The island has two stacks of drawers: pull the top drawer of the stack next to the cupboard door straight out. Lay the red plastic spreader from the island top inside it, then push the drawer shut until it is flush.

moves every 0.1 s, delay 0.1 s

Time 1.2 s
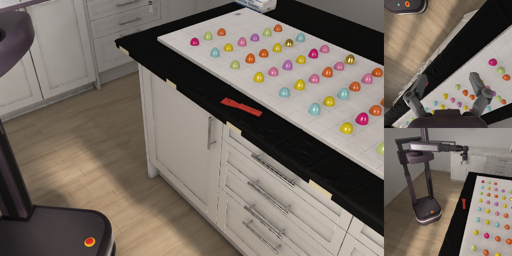C538 R461645619500600499512501599070e443596602

hold
R502500497500499499500
R505500491501496498500
R511500482501492496500
R517499472501488493500
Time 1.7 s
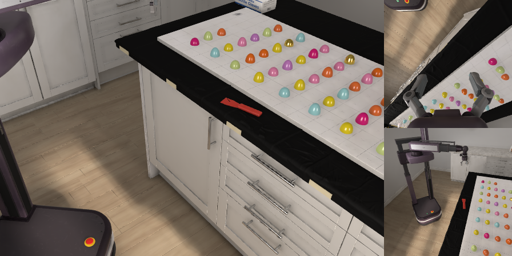C538 R464645615503600500505500600070e444596598

R520499466500485491500
R521498464499484490500
R522498463499484490500
R522497463498484490500
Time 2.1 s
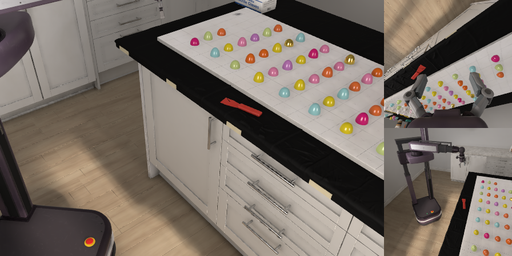C538 R473644600517599502482501598070e445596584

R523496463498484490500
R522496463497484489500
R522495463496485489500
R522495463496485489500
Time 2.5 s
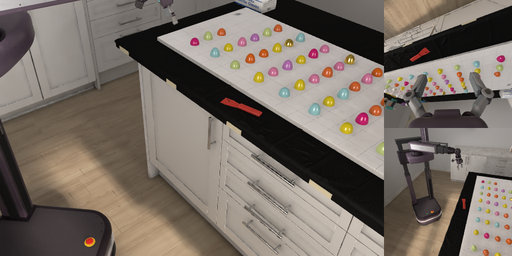C538 R482643583531595504460509591070e446596569

R522494463495485490500
R522493463494485490500
R523493463494485489500
R522493463494486489500
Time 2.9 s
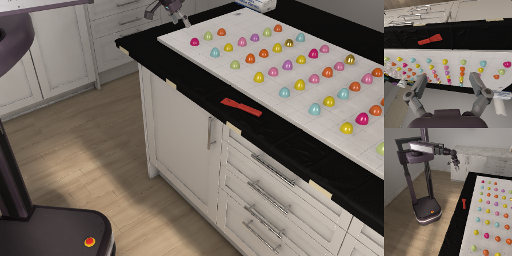C538 R492640567544590506442523578070e448596554

R522492463493486489500
R522491463493486489500
R522490463492487489500
R522490463491487489500
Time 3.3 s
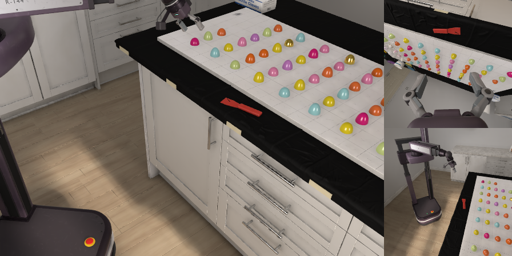C538 R502637550556582507432541561070e451596540

R522490463491487489500
R522489463491487489500
R522489463490488489500
R522489462489488490500
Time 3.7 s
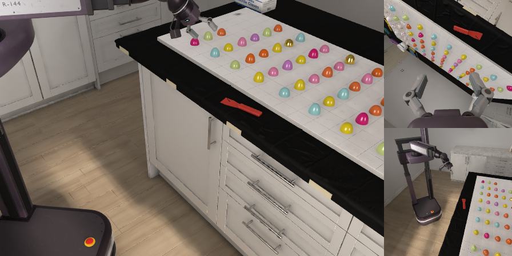C538 R511632534567573509430559541070e454596526

R523491461489488491500
R524493460488488492500
R524494459487488494500
R524495458486488494500
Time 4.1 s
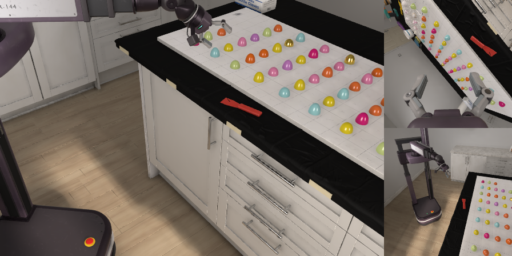C538 R521629517573567510432572516070e461596512

R524495458486488494500
R524495458486489494500
R524495458486489495500
R524495458486489495500
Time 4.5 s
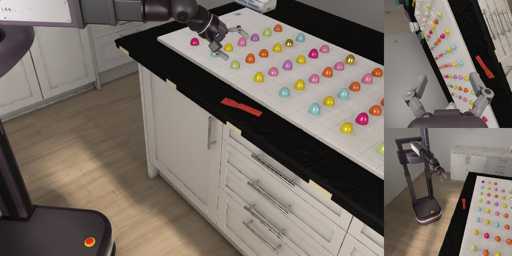C538 R532627498577563510438578489070e470596496

R524495459486489495500
R523495460486490495500
R519495467488492496500
R513497478492494497500
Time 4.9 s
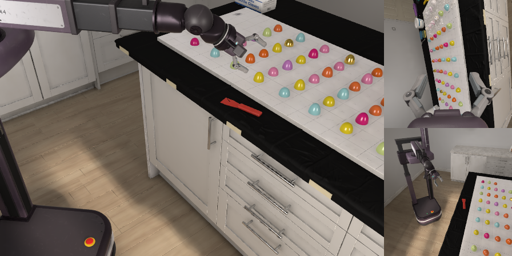C538 R541625481580559510447577465070e478596482

R506498489495497498500
R502499496
hold
hold
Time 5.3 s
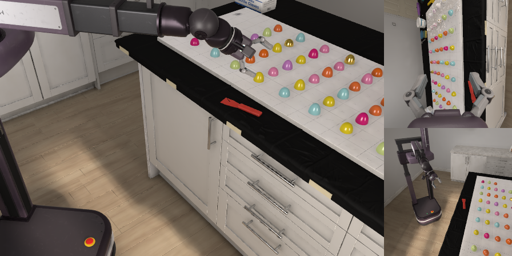C538 R543625478581558510450577460070e480596479

hold
R500501501
R500503501
R500506500e500507499
R500510500e500510499
R500514500e500513499
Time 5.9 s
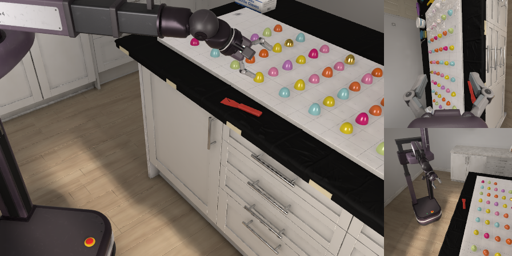C538 R543627478581558509449577460070e480599479

R500517500e500517499
R500519500e500519499
R500522500e501520499
R500525500e502522500
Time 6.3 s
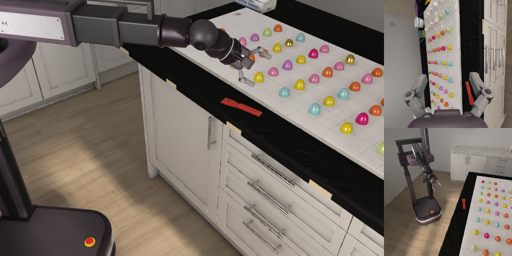C538 R543634478581558509449577460070e480607479

R500528500e502522500
R500528500e502522500
R500527500e501522499
R500525500e501522499
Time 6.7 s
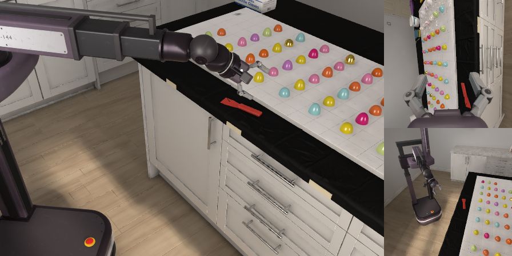C538 R543645478580560509448575460070e480617479

R500525500e501522499
R500525500e500522499
R500527500e501522500
R500526500e501522500
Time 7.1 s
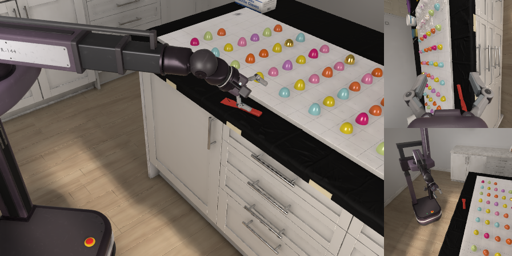C538 R543655478580560509448576460070e480627479

R500526500e501522499
R500526500e501522499
R500525500e500522499
R500525500e500522499
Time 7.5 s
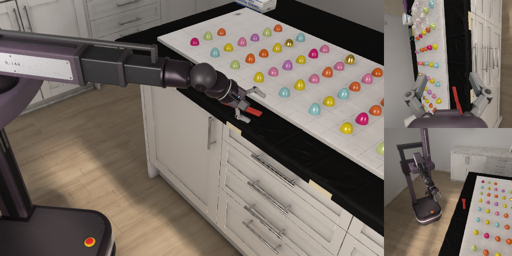C538 R543665478580560509448575460070e480637479

R500525500e501522499
R500526500e501522499
R500527500e501522500
R500525500e501522499
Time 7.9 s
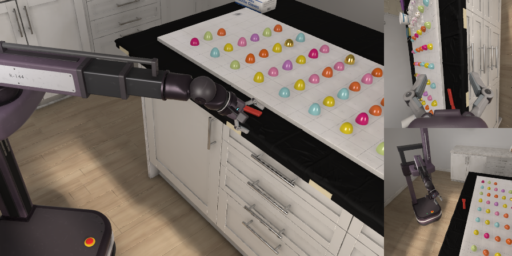C538 R543675478580560509448575460070e480647479

R500525500e500522499
R500525500e501522499
R500526500e501522500
R500526500e501522500
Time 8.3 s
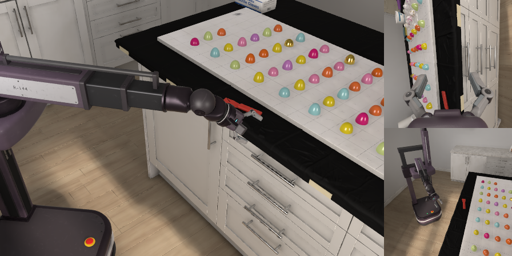C538 R543685478580560509448576460070e480657479

R500525500e501522499
R500525500e501522499
R500526500e501522499
R500525500e501522499
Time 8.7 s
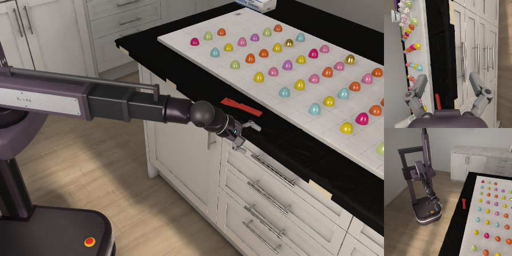C538 R543695478580560509448576460070e480667479

R500525500e501522500
R500525500e501522499
R500526500e501522499
R500526500e501522499
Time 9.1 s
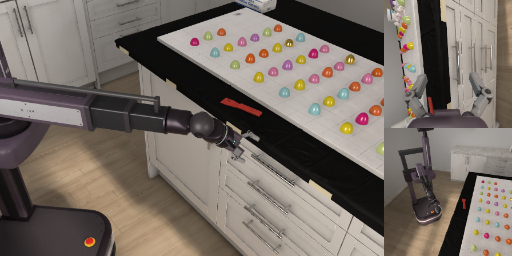C538 R543705478580560509448576460070e480677479

R500525500e501522499
R500525500e501522500
R500525500e501522499
R500523500e500522499
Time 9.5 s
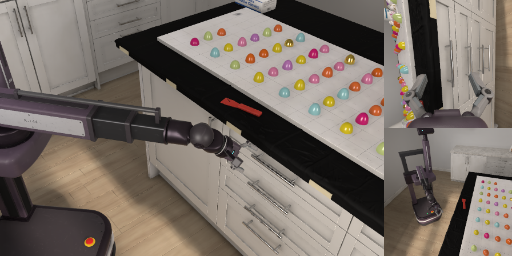C538 R543715478580560509448576460070e480687479

R500520500e499522499
R500516500e499518499
R500512500e500512499
R500508500e501508499
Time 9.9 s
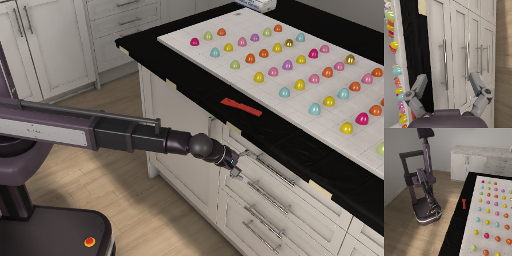C538 R543723478581558510450577460070e480695479

R500504500e501504499
hold
R500500500
hold
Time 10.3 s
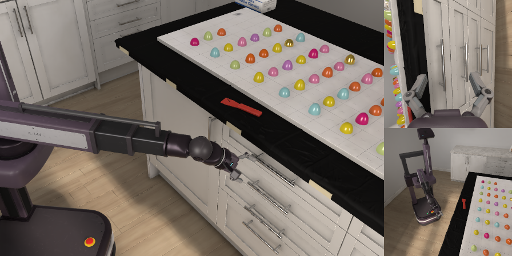C538 R543725478581558509449576460070e480696479

hold
R501501500
R501506500e501506499
R500514500e500514499
R500521500e500520499
R500527500e502522500
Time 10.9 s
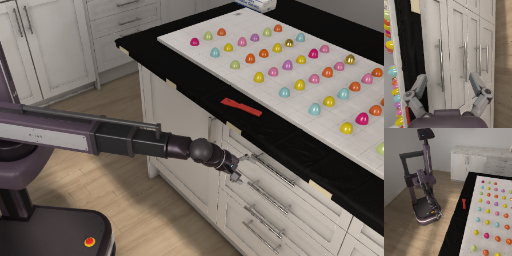C538 R543729478581558509449577460070e480702479

R500528500e502522500
R500527500e501522500
R500526500e501522499
R500524500e500522499
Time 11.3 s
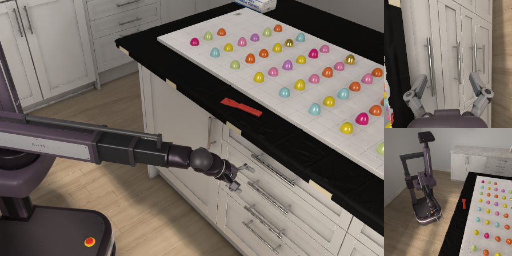C538 R543740478580560509448576460070e480712479

R500519500e498522499
R500511500e498513499
hold
hold
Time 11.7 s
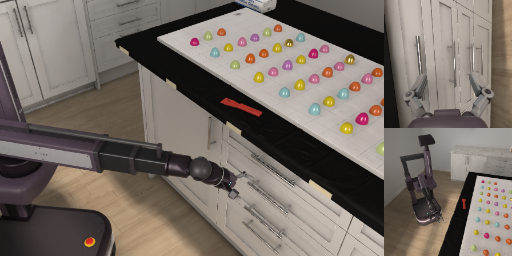C538 R543746478581558510450577460070e480718479

hold
hold
R507500506500500500476
R516500514
